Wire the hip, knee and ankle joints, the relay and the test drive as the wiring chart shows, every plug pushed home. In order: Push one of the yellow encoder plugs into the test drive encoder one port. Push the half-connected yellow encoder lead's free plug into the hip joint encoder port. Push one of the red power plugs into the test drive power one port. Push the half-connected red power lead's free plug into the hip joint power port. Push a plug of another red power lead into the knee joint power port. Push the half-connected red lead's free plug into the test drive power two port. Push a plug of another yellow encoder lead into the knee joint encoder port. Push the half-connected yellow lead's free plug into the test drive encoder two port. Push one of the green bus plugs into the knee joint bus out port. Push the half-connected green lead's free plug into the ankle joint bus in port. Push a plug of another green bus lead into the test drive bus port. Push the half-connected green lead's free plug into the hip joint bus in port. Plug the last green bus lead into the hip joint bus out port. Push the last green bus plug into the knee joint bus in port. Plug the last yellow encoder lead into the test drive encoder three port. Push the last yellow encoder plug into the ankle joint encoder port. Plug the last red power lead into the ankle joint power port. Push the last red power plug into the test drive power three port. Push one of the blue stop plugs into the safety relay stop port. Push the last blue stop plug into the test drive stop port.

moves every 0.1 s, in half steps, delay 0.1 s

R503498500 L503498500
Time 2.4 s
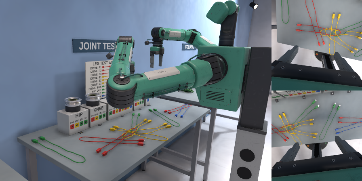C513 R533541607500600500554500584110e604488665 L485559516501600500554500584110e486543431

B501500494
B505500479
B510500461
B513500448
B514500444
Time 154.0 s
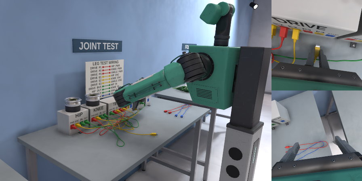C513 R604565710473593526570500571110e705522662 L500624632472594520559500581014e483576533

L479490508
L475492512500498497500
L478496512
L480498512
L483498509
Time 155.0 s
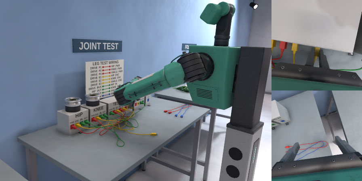C513 R604565710473593527570500571110e705522662 L492623637474595519559499581014e483573536

L483500506
L487500505501500501500
hold
L490500502e497492503
L494500500
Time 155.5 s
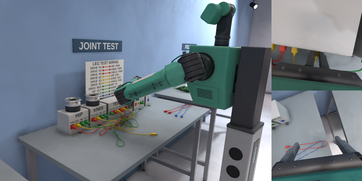C513 R605565710473593527570500571110e705522662 L491623638475595519559500581014e483573536

L496500499
L497500497
hold
hold
L500498497500500500500
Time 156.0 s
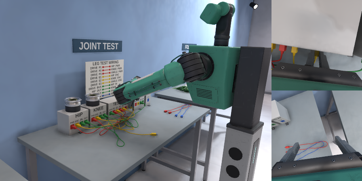C513 R604565710473593526570500571110e705522662 L491623638474595520559499581014e483572536

hold
hold
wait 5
L500498497500500500515
L500498497500500500508
hold
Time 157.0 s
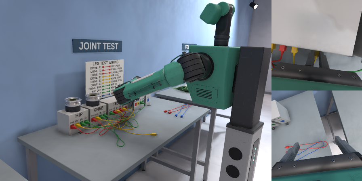C513 R604565710473593526570500571110e705522662 L491623638474595519559500581027e483572536

hold
L501494496
L506480494
L511462488
L525446471501506501500
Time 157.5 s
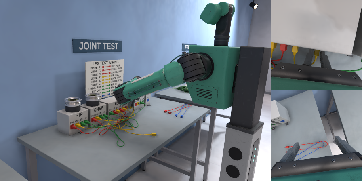C513 R604565710473593526570500571110e705522662 L492622637474595519559500581022e483572536

L541444451501518501500
L545466427500542500500
L542490407500566500500e457492409
L537504397500578500500e455488394
L539506396500580500500e462488392
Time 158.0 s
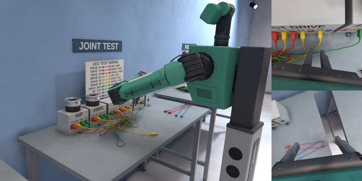C513 R604565710473593526570500571110e705522662 L501612623480594527579500561022e475570523

L540508397500580500500e469484396
L540510397500582500500
L539508396500582500500
L539508393501582499500
L537508392500582497500
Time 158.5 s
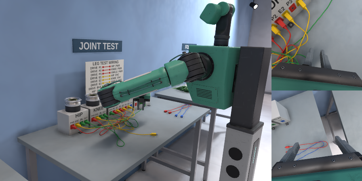C513 R604565710473593526570500571110e705522662 L512614594505594535599501485022e467564489

L537510392500582497500
L538508390501582499500
L540508389501582499500
L537508389499582499500
L536510390499580499500
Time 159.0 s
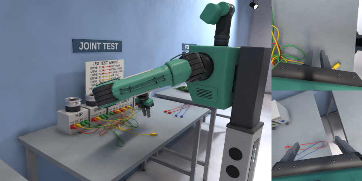C513 R604565710473593526570500571110e705522662 L522616566528593524563501422022e467556467

L532514400500572497500e506476456
L526522415500562497500
L516528443499540499500
L508530472499520499500
L501518490
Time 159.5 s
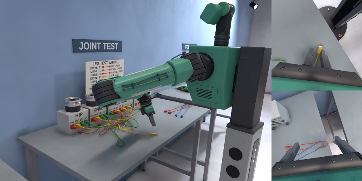C513 R604565710473593526570500571110e705522662 L529621546537593507517501402022e469553459

L500506497
hold
hold
L503510494500506500507
L504522490500510500500
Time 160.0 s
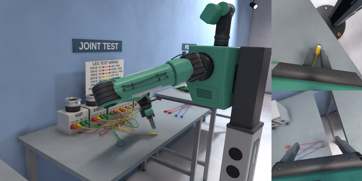C513 R604565710473593526570500571110e705522662 L529623545537593506514500401024e469554459

L504536487500512500500
L503544489500510500500
L501540493500506500500
L501528499
L500514500
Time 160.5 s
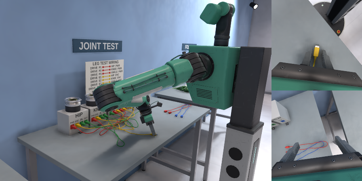C513 R604565710473593526570500571110e705522662 L529634543538592502506500400029e470558461

hold
hold
hold
L500498497500500500471
hold
hold
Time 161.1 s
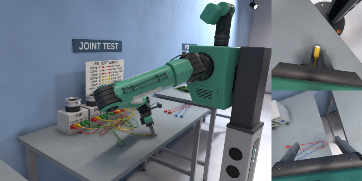C513 R604565710473593526570500571110e705522662 L529634543538593502506500400015e470559461

L501500499
L501490499
L501470499
L502442507500494500500
L502418521500486500500
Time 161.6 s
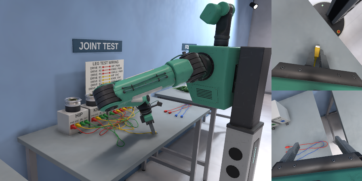C513 R604565710473593526570500571110e705522662 L529628544538593503508500400014e469556460

L503420552500468500500
L502448590500446500500e483502558
L501476615500430500500
L499492623501424501500
L499498623503422500500
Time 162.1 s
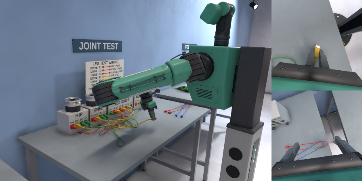C513 R604565710473593526570500571110e705522662 L529616567532593519554499416014e466559476

L499498623503420500500
L499498623501420501500
L497500622503422503500
L496500620503422503500
L497500619501420501500
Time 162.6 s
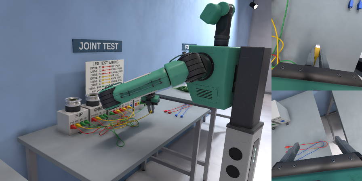C513 R604565710473593526570500571110e705522662 L529616597513593535594500465014e469568497

L497498616501422501500
L496498615501422501500
L494500616501420501500e562520623
L496500615501420501500
L495500612501422501500
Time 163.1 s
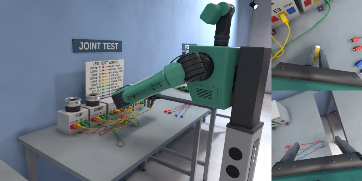C513 R604565710473593527570500571110e705522662 L527616628487593534594500535014e482577529

L494502610501424501500
L484514601501434501500
L469534584501454501500
L460540559501474501500e541490544
L463530536
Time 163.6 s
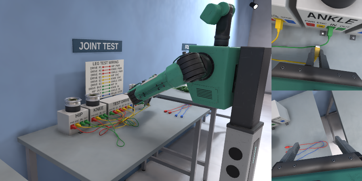C513 R604565710473593526570500571110e705522662 L522622656471593521559501580014e503577557

L472516518
L486506506
L496500502501500501500
hold
hold
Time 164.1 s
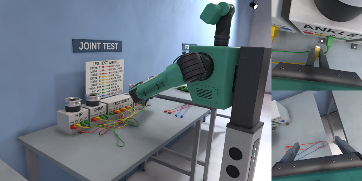C513 R604565710473593527570500571110e705522662 L518625659470593521559501581014e504576558

hold
hold
L490494502501500499500
L479490508
L475492512
L480496512503498500500
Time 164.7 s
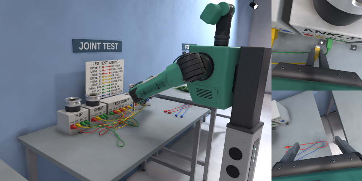C513 R604565710473593526570500571110e705522662 L515624660471593522559500581014e504575559

L485498510
L486496509
L487496507
L490498504
L489500506500500500500
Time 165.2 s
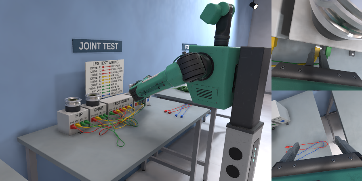C513 R604565710473593527570500571110e705522662 L512624663471593522559499581014e504574560

L486500506
L485500507
L485500507
hold
hold
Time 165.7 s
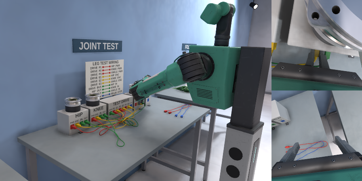C513 R604565710473593527570500571110e705522662 L510623664471593521559500581014e505573561

L490500502
L493500502
L496500499
L497500497
hold
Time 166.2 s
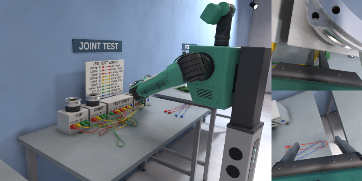C513 R604565710473593526570500571110e705522662 L510623664471593522559499581014e505573561

hold
L500498497500500500500
hold
hold
hold
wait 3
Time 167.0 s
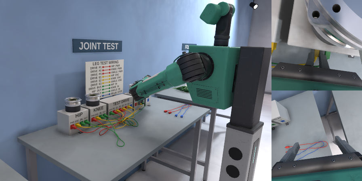C513 R604565710473593526570500571110e705522662 L510623664471593522559499581014e505573560

hold
R500498497500500500460 L500498497500500500515
R500498497500500500460 L500498497500500500508
R500498497500500500460
R501496496500500500460
R501496496500500500460
hold
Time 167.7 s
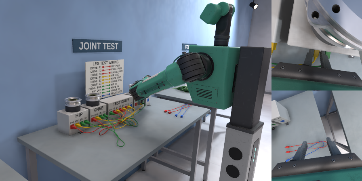C513 R604565710473593526570500571038e705522662 L510624664471593522559500581022e505573560

hold
L503488494
L504472493501500501500
R498498496 L514452483
L525436465
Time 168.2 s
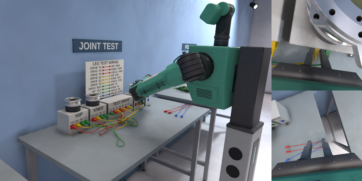C513 R604565710473593526570500571030e705522662 L511620663470593522559499581022e503572560

L513430440
L484432415
L460440400e431494431
L450442396e430490425
L448444398e436490425
